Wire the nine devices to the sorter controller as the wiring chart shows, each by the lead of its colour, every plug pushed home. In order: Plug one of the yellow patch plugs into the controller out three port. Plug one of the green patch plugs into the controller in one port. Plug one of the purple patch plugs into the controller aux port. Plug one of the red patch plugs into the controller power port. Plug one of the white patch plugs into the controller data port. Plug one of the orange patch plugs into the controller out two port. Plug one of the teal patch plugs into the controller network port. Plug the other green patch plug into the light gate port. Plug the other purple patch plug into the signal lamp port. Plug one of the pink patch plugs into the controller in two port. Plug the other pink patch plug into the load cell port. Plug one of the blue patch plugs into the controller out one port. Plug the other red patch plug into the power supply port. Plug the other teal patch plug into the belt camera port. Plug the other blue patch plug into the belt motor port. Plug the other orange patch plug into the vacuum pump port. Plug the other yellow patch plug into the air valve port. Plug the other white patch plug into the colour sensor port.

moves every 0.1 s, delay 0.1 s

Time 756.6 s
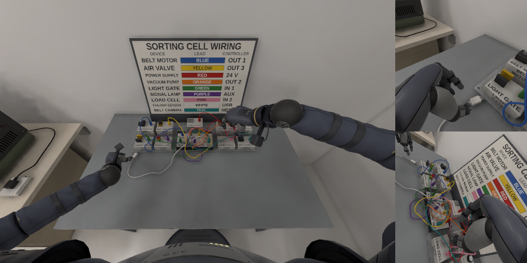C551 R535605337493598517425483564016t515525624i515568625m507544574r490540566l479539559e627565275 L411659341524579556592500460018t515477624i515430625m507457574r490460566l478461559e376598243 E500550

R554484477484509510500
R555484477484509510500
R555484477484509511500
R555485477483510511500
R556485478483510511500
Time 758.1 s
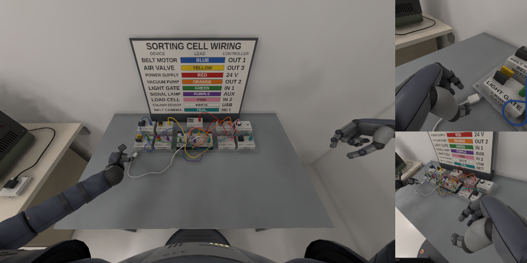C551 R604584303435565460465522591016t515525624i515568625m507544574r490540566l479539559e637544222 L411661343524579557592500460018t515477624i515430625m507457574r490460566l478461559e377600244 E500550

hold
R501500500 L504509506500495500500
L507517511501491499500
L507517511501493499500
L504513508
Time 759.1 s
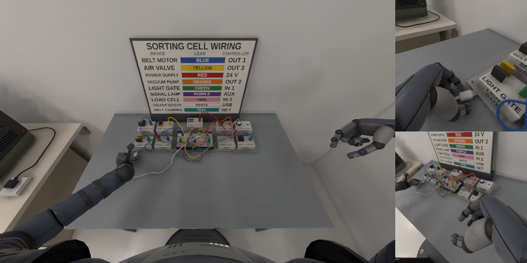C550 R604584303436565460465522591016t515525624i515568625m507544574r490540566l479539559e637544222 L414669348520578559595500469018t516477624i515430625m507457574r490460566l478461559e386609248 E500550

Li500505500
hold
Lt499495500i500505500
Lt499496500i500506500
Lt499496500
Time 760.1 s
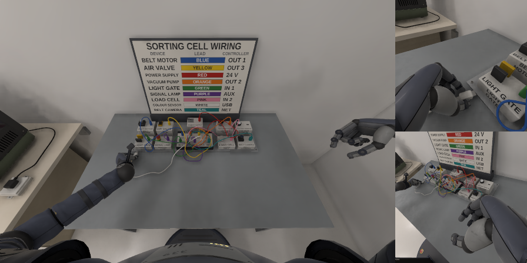C550 R604584303436565460465522591016t515525624i515568625m507544574r490540566l479539559e637544222 L414669348520578560595500469005t516468625i516439627m507457574r490460566l478461559e386609248 E500550

Lt501483494i503517493
Lm500500497r500500497l501499497
Lt501483494m500500497r500500497
Li502517494m500500497l500500498
Lm500500497r500500497l500500498
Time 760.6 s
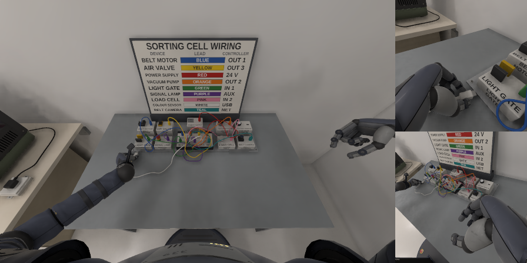C550 R604584303436565460465522591016t515525624i515568625m507544574r490540566l479539559e637544222 L414669348520578559595500469003t516467624i517440626m507457570r490460562l479460556e386609248 E500550

hold
L500500500m500500497r500499497l500499498
L500492500e496494502
L500482500t500486496i502515495m500500497r500499497l500499498e492490502
L500471500t500491498i501510497m500500497l500499498e489488501
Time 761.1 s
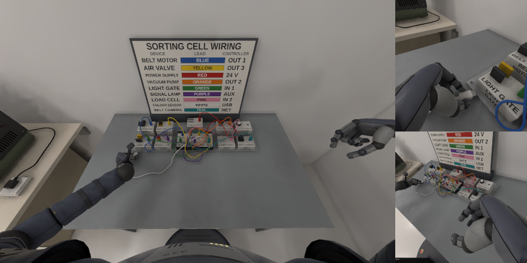C551 R604585303436565460465522591016t515525624i515568625m507544574r490540566l479539559e637544222 L414667348520578559595500469003t516467624i516440626m507457566r490459558l478459553e385609248 E500550

L500464500t500492498i501508497m500499498r500499498
L500457500t501490497i501509497
L500454500t501491498i501508498
L500458501t501489497i501510497e488483505
L500466501t501488496i502512496r499499500
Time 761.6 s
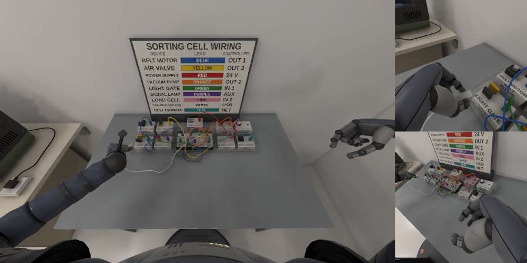C551 R604585303436565460465522591016t515525624i515568625m507544574r490540566l479539559e637544222 L414645348520578559595500469005t515467625i515440626m507456563r490458556l478458551e379601249 E500550

L500481500t501490497i502511496m500499499
Lt501492498i501509498m500499500
hold
Lm500501501
Lr500500501
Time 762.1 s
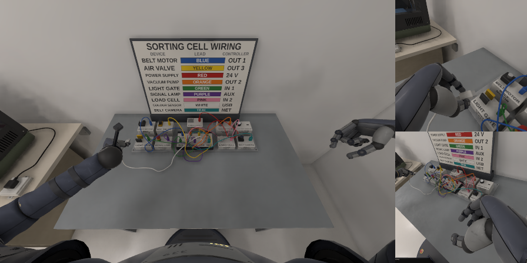C551 R604585303436565460465522591016t515525624i515568625m507544574r490540566l479539559e637544222 L414638348520578559595500469005t516467625i515440626m507455563r489457556l478458551e377597250 E500550

hold
hold
L500501500
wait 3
B500500495
B500500482
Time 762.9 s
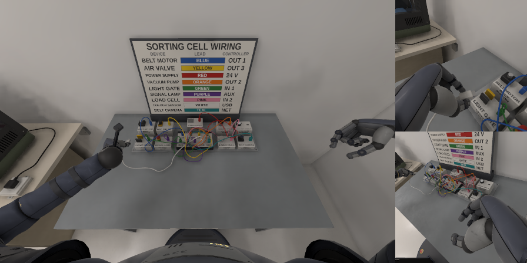C551 R604585303436565460465522591016t515525624i515568625m507544574r490540566l479539559e637544222 L414639348520578559595500469005t516468625i515440626m507456564r490457557l478458551e377598250 E500550

B500500464
R502500498 L501499500 B500500449
L502499500 B500500440
B500500438
B500500443
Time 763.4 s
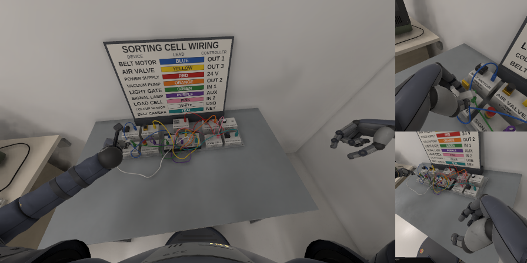C551 R604585303436565460465522591016t515525624i515568625m507544574r490540566l479539559e637544222 L414639348520578559595500469005t516468625i515440626m507456564r490457557l478458551e377598250 E500550

B500500453
B500500467
L499500500 B500500485
R498500502 L498500499
hold
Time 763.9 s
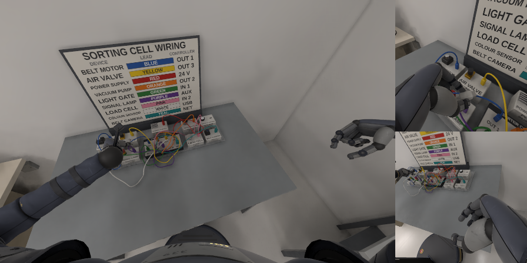C550 R604585303436565460466522591016t515525624i515568625m507544574r490540566l479539559e637543222 L414639348520578559595500469005t516468625i515440626m507456564r490457557l478458551e377598251 E500550

hold
hold
R501500499
hold
hold
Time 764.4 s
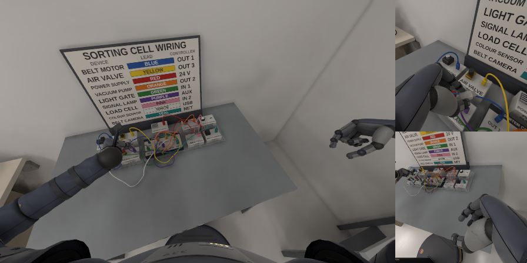C551 R604585303436565460465522591016t515525624i515568625m507544574r490540566l479539559e637544222 L414639348520578559595500469005t516467625i515440626m507456564r490457557l478458551e377597250 E500550

hold
L507495504500506507500
L515490508500513514500
L522489512500516517500
L527491514501517519500
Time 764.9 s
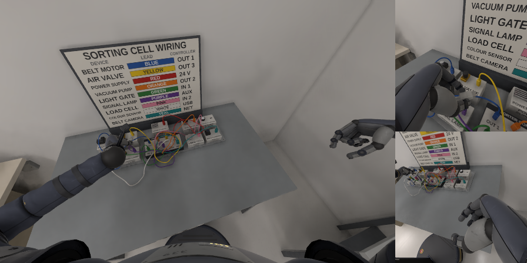C551 R604585303436565460465522591016t515525624i515568625m507544574r490540566l479539559e638544222 L418636350516581557589512457005t516467625i515440626m507456564r490457557l478458551e378598252 E500550

L530492516501518520500
L531493517500519520500
L533493517500518520500e512503523
L534493518501518520500t502491497i502510496l501500501e513502524
L536494519501518519500t501492498i501509497e514503524
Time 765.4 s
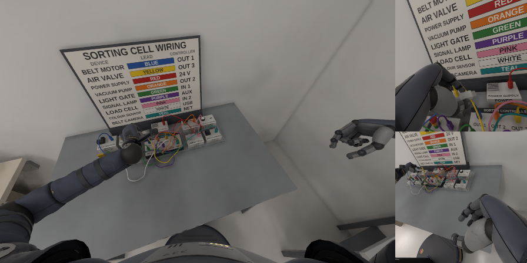C551 R604585303436565460465522591016t515525624i515568625m507544574r490540566l479539559e638544222 L435632359503584554559542431005t516467625i515440626m507456564r490457557l478458551e384602263 E500550

L537495519500518519500t501491498i501510497e515502525
L538495520500518520500i501508498r500500499e516500526
L539495520501518520500t501489497i502510497l500500499
L540496520501519519500t501488496i502512496m500499499
L540496521500519519500t501486496i502514495
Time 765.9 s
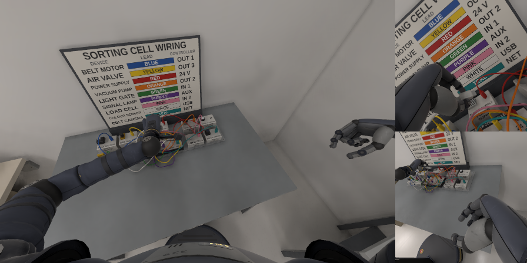C551 R604585303436565460465522591016t515525624i515568625m507544574r490540566l479539559e637544222 L456629370490582557513557419005t516467625i516440626m507456564r490457557l478458552e394602278 E500550

L541497522500518519500t501485495i502515494e521492529
L542498522500518519500t501483495i503516494r500499499e523489530
L543498522500518519500t501483494i503517493e524488529
L544499522500518519500i503517494e527487528
L544500522500519520500e529485528
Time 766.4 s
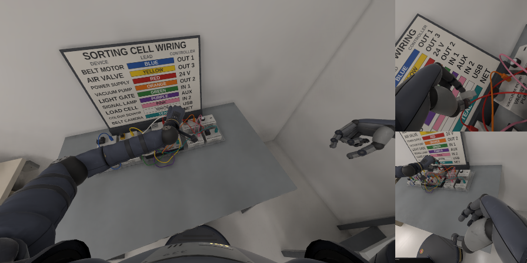C551 R604585303436565460466522591016t515525624i515568625m507544574r490540566l479539559e637544222 L479628382480576562463553423005t516467625i516441626m507455563r490457556l478458551e406598293 E500550

L544501523500519520500e531483527
L545502524500518519500e535481526
L545503523500518519500e538479524
L545505523500518519500e542477522
L544508522500519519500
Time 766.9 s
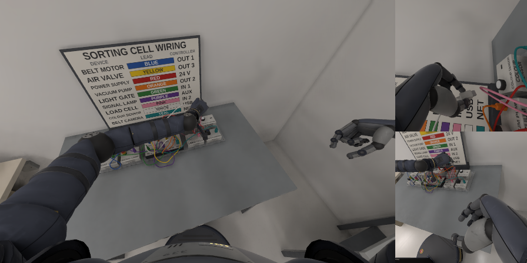C551 R604585303436565460466522591016t515525624i515568625m507544574r490540566l479539559e637544222 L504629395475567570423531444004t516467624i516441626m507455563r490457556l478458551e426588308 E500550

L541511521500519519500
L536515519500517518500
L525523513500513513500
L513531507500509508500e534512493
L504533502499504504500e524521488
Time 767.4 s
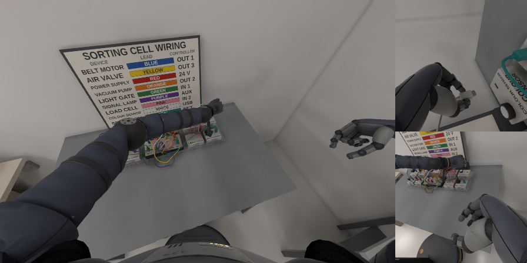C551 R604585303436565460465522591016t515525624i515568625m507544574r490540566l479539559e637544222 L522637406478558578404503471004t516467624i516441626m507455563r490457556l478458551e451579314 E500550

L500527499e517521488
L499516499t500486496i502515495
Lt500491498i501510497
Lt500492498i501509497
L500500499m500500501r500501500
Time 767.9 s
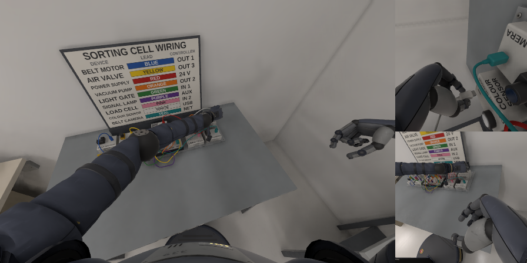C551 R604585303436565460465522591016t515525624i515568625m507544574r490540566l479539559e637544222 L523647406478558578404501473005t516468625i516440626m507455563r490457556l478458551e460587309 E500550

Lr500501501l500500501
hold
hold
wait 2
L500503500498502503500
L500504500496503505500
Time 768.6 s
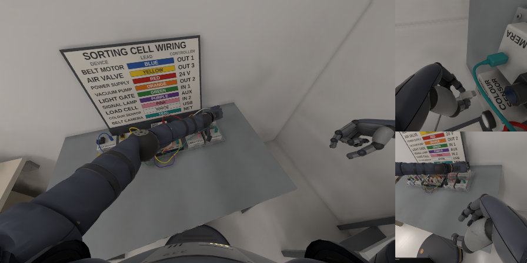C551 R604585303436565460465522591016t515525624i515568625m507544574r490540566l479539559e637544222 L523648405478558578404500473005t516468625i516440626m507455564r490458557l478458552e460587309 E500550

L500503501497502503500t500490497
L500504500t500491497
L500504499t500491498e503505497
L499504499e502505498
Le501503499
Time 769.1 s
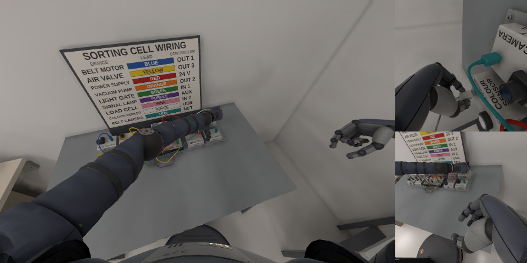C551 R604585303436565460465522591016t515525624i515568625m507544574r490540566l479539559e637544222 L523650406478560577403495475005t516468625i516440626m507455564r490458557l478458552e463585309 E500550

Lt501490497
Lt501491497
Lt501489497i502510497r500500499
Lt501488497i502512496m500500499l501500499
L499501501t502481494i504519493m499501500l501500500
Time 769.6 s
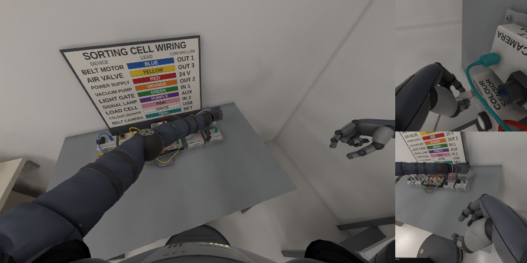C551 R604585303436565460465522591016t515525624i515568625m507544574r490540566l479539559e637544222 L523650406478560577403495475005t516467625i516440626m507455564r490458557l478458552e464586309 E500550

Lt503472489i505528488
L499502501t504467485i506532483
L498504501i505533483m500500499
L497506500r500499499l500500499
L496508500
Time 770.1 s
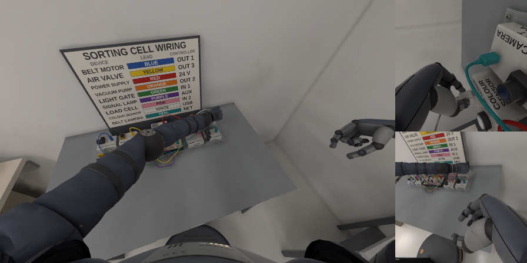C550 R604585303436565460465522591016t515525624i515568625m507544574r490540566l479539559e637544222 L523650406478560577403496476003t515466624i516441626m506456563r490458557l478458552e464586309 E500550

L495510500
L495511500
L494511501
L493509501
L495505501
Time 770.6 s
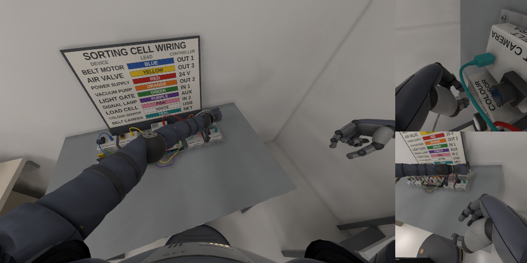C550 R604585303436565460465522591016t515525624i515568625m507544574r490540566l479539559e637544223 L523652406478560577403496476003t515465624i515440626m506455563r490457556l478458551e465587308 E500550

L498502501
L500500501
hold
hold
hold
Lt503475490i505527488
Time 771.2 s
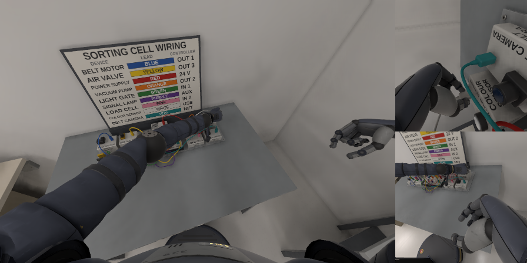C550 R604585303436565460465522591016t515525624i515568625m507544574r490540566l479539559e637544222 L523652406478560577403496476003t516466624i516440626m506455563r490457556l478458551e466587308 E500550

Lt501490497i502511497
Lt500501500i500499500
Lt500502500i500498500
Lt500503500i499497500
Lt500504500i499497500
Lt500507500i499494499m500502503r500501502l500501501
Lt500505500i500495499m500501507r500502506l501502505
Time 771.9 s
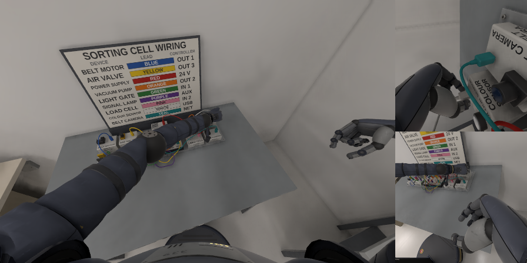C551 R604585303436565460465522591016t515525624i515568625m507544574r490540566l479539559e637544222 L523652406478560577403495475008t516469625i515436626m506455563r490457556l478458551e466587307 E500550

Li500497500m500500505r500502504l500501504
Lm500500504r500503504l500501503
L500499499i500501500m500500502r500502504l501502503
L502494495m500500502l501502503
L504487489m500500502
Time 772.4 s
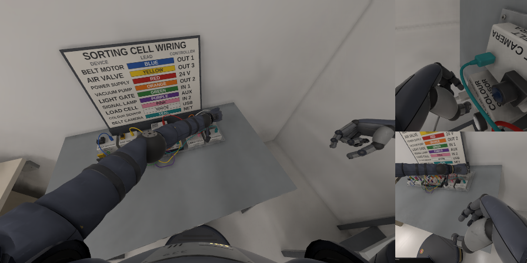C551 R604585303436565460465522591016t515525624i515568625m507544574r490540566l479539559e637544222 L523652406478560577403495475015t515474625i515432626m506457569r490461562l478461555e465587308 E500550

L506478481t500499500m500500502r500500502l500500502
L505472475t499500500i500499500m500500502r500499501
L496465472499499499500m500500502r500499501
L485461469497498498500t500501500m500500502r500499501l500499501
L471463468492496494500t500501500m500500502e446483504
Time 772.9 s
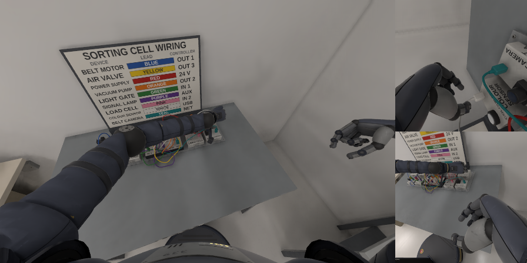C551 R604585303436565460465522591016t515525624i515568625m507544574r490540566l479539559e637544222 L524639395478560577403496475015t515474624i515431626m506457572r490460565l479462559e447584312 E500550

L459469468488493491500i500501500m500499502e443481500
L453473468486491490500e444485494
L453476467485491489500e445488488
L453476468485491489500
L452477468484491490500
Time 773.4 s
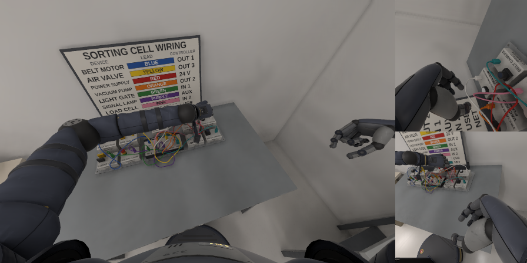C551 R604585303436565460465522591016t515525624i515568625m507544574r490540566l479539559e638544222 L503622376481578560407505463016t515475625i515432626m507456574r490460566l478461560e416576310 E500550

L451479468484491489500
L450480468485491489500
L449481467484491489500
L450481468484490489500e455479462
L450481468484490489500
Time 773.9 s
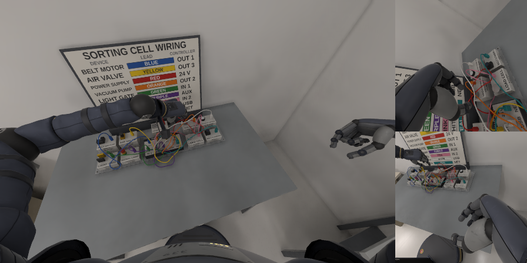C551 R604584303436565460465522591016t515525624i515568625m507544574r490540566l479539559e637544222 L476611358490594533416511446016t515475625i515432626m507456574r490460566l478461560e388569295 E500550

L449481468484491489500
L449482468484491488500
L449482468484490488500
L449483468483490488500
L448483469483490487500
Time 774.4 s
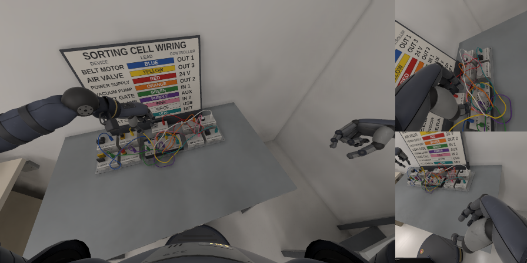C551 R604585303436565460465522591016t515525624i515568625m507544574r490540566l479539559e637544222 L449601339507600505430509429016t515475625i515432626m507456574r490460566l478461560e368559268 E500550

L448483469483490487500
L448484469483490487500
L447484469482490486500
L447484469482489486500
L448486470481488486500
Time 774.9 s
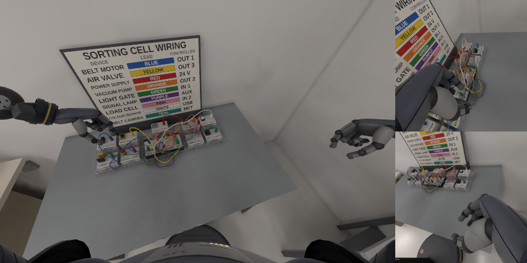C551 R604585303436565460465522591016t515525624i515568625m507544574r490540566l479539559e637544222 L422592320532592478446499416016t515475625i515432626m507456574r490460566l478461560e361549238 E500550

L451488471480488485500
L459490477481488485500e502497482
L468493483482489486500
L481496491488493490500
L493499498
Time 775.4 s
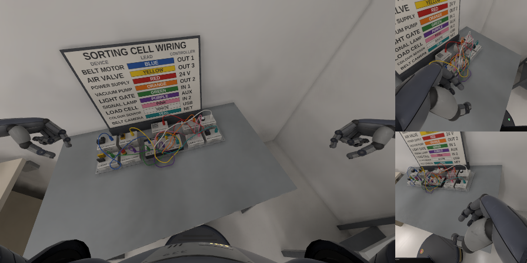C550 R604585303436565460465522591016t515525624i515568625m507544574r490540566l479539559e637544222 L399585305561569460462480409016t515475625i515432626m507456574r490460566l478461560e362545224 E500550

hold
hold
hold
L499500500
hold
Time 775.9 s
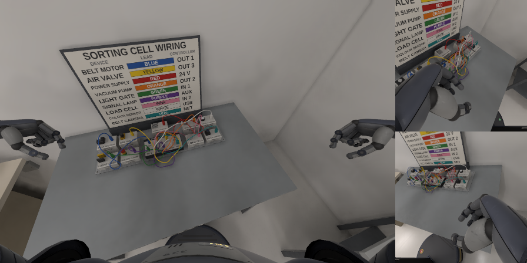C551 R604585303436565460465522591016t515525624i515568625m507544574r490540566l479539559e637544222 L398584305564565458463478410016t515475625i515432626m507456574r490460566l478461560e362545224 E500550

hold
hold
hold
hold
hold
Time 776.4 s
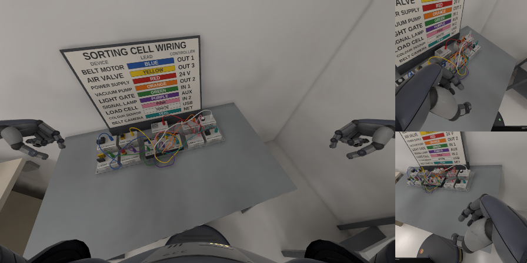C551 R604585303436565460465522591016t515525624i515568625m507544574r490540566l479539559e637544222 L398584305564565458463478410016t515475625i515432626m507456574r490460566l478461560e362545224 E500550

hold
hold
hold
hold
hold
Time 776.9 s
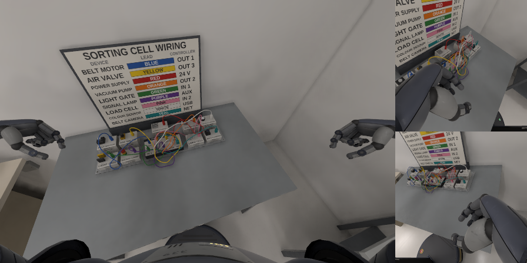C551 R604585303436565460465522591016t515525624i515568625m507544574r490540566l479539559e637544222 L398584305564565458463478410016t515475625i515432626m507456574r490460566l478461560e362545224 E500550

done
